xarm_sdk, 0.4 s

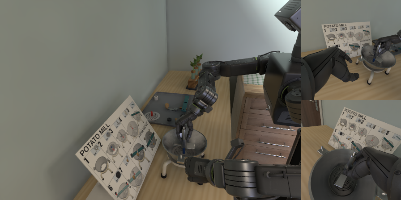R 449 228 977, -10 41 -91, 96 26 2, 8, tips 13 24 104, 13 52 106, 6 38 52, -8 36 47, -18 35 43. L 368 412 1036, -1 -64 -76, -100 0 0, 23, tips 13 -14 104, 13 -64 105, 5 -36 62, -8 -34 56, -17 -33 50. Base. Camera 340 841 1498, 33 -82 -47, -94 -33 -7
right.set_servo_cartesian([448.6, 227.8, 977.1, 179.0, -24.6, 105.7])
right.set_gripper_position(90)
right.move_thumb(13.1, 23.8, 104.0)
right.move_index(13.0, 52.2, 105.7)
right.move_middle(5.8, 37.5, 52.4)
right.move_ring(-8.4, 35.8, 47.1)
right.move_little(-18.1, 34.8, 42.5)
left.set_servo_cartesian([367.6, 412.4, 1036.0, 179.7, -40.1, -90.0])
left.set_gripper_position(244)
left.move_thumb(12.8, -14.3, 104.3)
left.move_index(12.8, -63.6, 105.1)
left.move_middle(5.3, -36.4, 62.4)
left.move_ring(-8.3, -33.6, 55.7)
left.move_little(-17.4, -32.8, 50.2)
base.move(0.0, 0.0, 0.0)

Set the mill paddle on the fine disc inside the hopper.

right.set_servo_cartesian([448.6, 227.6, 967.4, 178.8, -24.4, 105.7])
right.set_gripper_position(0)
right.move_thumb(15.5, 44.2, 96.5)
right.move_index(16.7, 31.3, 97.4)
right.move_middle(5.8, 37.6, 52.3)
right.move_ring(-8.5, 36.0, 46.8)
right.move_little(-17.5, 34.0, 43.2)
left.set_servo_cartesian([367.5, 412.4, 1036.0, 179.7, -40.1, -90.0])
left.move_thumb(12.3, -14.3, 103.9)
left.move_index(12.7, -63.8, 105.1)
left.move_middle(5.3, -36.4, 61.7)
left.move_ring(-7.7, -33.6, 55.3)
left.move_little(-17.8, -32.9, 50.1)
base.move(-0.1, -0.1, 0.0)
